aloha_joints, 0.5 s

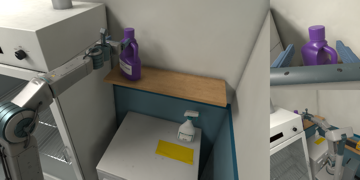R joints 24 5 15 85 -88 -8 87, 694 -81 1568, 100 -3 1, -3 -100 -1, 92. Torso joints 604. Camera -84 -452 1885, 76 28 -59, 34 -94 -1
[0.427, 0.084, 0.269, 1.492, -1.531, -0.132, 1.515, 0.84, 0.604]

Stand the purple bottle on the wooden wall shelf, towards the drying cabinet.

[0.426, 0.086, 0.267, 1.491, -1.532, -0.132, 1.516, 0.84, 0.604]
